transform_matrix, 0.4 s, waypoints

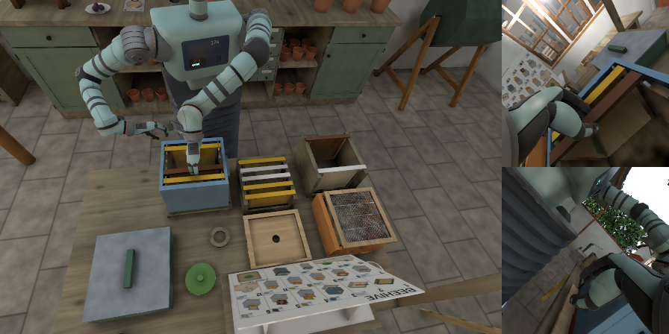R 223 -262 167, 8 47 -88, 15 87 48, 30, tips 12 17 105, 18 60 105, 4 60 106. L 484 -191 234, 0 -1 -100, -97 26 -1, 15, tips 14 -24 104, 18 -52 106, 4 -52 105. Base. Camera 995 -264 985, -49 29 -82, 41 91 8
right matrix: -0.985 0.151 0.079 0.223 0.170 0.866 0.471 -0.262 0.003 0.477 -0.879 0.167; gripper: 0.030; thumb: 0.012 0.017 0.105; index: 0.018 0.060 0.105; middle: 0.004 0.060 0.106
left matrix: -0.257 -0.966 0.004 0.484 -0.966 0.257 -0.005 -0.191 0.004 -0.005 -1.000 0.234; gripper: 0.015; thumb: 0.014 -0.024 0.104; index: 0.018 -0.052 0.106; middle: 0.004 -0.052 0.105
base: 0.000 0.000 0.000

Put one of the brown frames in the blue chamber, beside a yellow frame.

right matrix: -0.986 0.149 0.079 0.223 0.169 0.867 0.469 -0.262 0.002 0.475 -0.880 0.167; gripper: 0.031; thumb: 0.013 0.017 0.105; index: 0.017 0.060 0.105; middle: 0.004 0.061 0.106
left matrix: -0.258 -0.966 -0.003 0.484 -0.966 0.258 -0.001 -0.191 0.001 0.003 -1.000 0.234; gripper: 0.021; thumb: 0.013 -0.021 0.105; index: 0.018 -0.055 0.106; middle: 0.004 -0.056 0.105
base: 0.000 0.000 0.001
